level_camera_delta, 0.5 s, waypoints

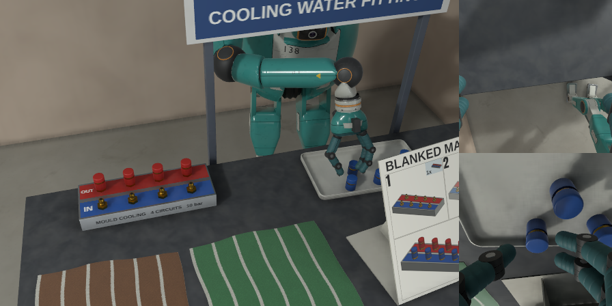R 293 816 917, 11 92 -37, 96 0 26, 37, tips 0 -28 146, 12 27 146, -12 26 147. L 723 611 1133, 1 99 -13, -100 0 -7, 126, tips 0 75 145, 12 -74 147, -12 -74 147. Base. Camera 877, 0 64 77, 100 1 0

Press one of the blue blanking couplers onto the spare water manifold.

R504526490500500500499t500500500i500500500m500500500 L500500500
